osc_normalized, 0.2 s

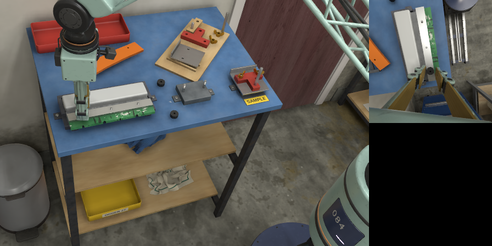R 753 -520 952, 0 0 -100, 30 95 0, 36. Camera 911 261 1869, -35 -54 -76, -91 37 15

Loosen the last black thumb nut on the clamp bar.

[0.000, 0.000, -0.015, 0.001, 0.002, -0.098, 0.82]
